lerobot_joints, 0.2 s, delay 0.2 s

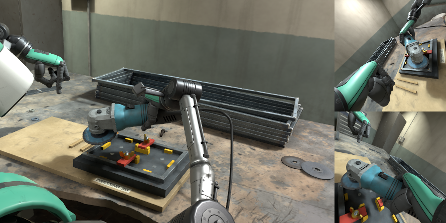R joints 94 26 -48 85 83 -66 -4, 657 18 147, 5 36 -93, 56 76 32, 21, tips 22 28 122, 20 71 124, 4 58 122, -12 64 120, -27 69 109. L joints 137 83 -88 111 107 -63 -4, 560 278 205, 19 -14 -97, -79 56 -24, 0, tips 21 -44 80, 18 -45 124, 6 -44 74, -10 -40 66, -23 -38 60. Torso joints 75. Base. Camera 6 -509 500, 77 53 -35, 59 -80 7
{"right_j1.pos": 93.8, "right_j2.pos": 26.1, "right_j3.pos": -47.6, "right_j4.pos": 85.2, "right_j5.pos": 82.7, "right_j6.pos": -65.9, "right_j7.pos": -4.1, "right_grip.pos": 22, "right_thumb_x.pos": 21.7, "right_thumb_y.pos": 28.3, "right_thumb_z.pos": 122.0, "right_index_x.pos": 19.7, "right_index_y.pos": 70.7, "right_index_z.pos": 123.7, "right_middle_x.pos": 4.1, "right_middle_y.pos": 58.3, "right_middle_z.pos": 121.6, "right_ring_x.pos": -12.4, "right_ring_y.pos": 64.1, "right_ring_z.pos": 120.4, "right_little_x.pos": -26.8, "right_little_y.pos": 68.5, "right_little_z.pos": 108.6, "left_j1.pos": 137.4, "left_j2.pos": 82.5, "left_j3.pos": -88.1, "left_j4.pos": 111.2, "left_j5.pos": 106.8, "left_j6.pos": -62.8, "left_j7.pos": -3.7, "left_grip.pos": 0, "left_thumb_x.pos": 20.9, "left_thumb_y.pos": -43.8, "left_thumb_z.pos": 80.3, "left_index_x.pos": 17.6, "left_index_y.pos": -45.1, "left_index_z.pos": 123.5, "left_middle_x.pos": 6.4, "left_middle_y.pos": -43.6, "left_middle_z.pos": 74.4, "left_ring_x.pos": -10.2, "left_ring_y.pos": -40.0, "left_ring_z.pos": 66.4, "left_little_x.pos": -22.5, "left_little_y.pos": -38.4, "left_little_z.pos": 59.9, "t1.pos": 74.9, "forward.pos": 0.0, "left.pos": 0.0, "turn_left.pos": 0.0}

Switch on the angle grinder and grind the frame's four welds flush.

{"right_j1.pos": 93.9, "right_j2.pos": 26.1, "right_j3.pos": -47.0, "right_j4.pos": 84.8, "right_j5.pos": 84.0, "right_j6.pos": -66.3, "right_j7.pos": -3.9, "right_grip.pos": 6, "right_thumb_x.pos": 23.5, "right_thumb_y.pos": 63.3, "right_thumb_z.pos": 107.0, "right_index_x.pos": 20.9, "right_index_y.pos": 50.0, "right_index_z.pos": 118.7, "right_middle_x.pos": 4.2, "right_middle_y.pos": 58.5, "right_middle_z.pos": 121.2, "right_ring_x.pos": -12.4, "right_ring_y.pos": 63.9, "right_ring_z.pos": 120.4, "right_little_x.pos": -26.4, "right_little_y.pos": 67.0, "right_little_z.pos": 108.7, "left_j1.pos": 137.4, "left_j2.pos": 82.8, "left_j3.pos": -88.1, "left_j4.pos": 111.4, "left_j5.pos": 106.8, "left_j6.pos": -62.8, "left_j7.pos": -3.6, "left_grip.pos": 0, "left_thumb_x.pos": 21.0, "left_thumb_y.pos": -44.3, "left_thumb_z.pos": 79.9, "left_index_x.pos": 16.9, "left_index_y.pos": -46.8, "left_index_z.pos": 123.9, "left_middle_x.pos": 6.4, "left_middle_y.pos": -43.7, "left_middle_z.pos": 74.3, "left_ring_x.pos": -10.3, "left_ring_y.pos": -39.5, "left_ring_z.pos": 66.8, "left_little_x.pos": -22.5, "left_little_y.pos": -38.5, "left_little_z.pos": 59.8, "t1.pos": 75.5, "forward.pos": 0.0, "left.pos": 0.0, "turn_left.pos": 0.0}
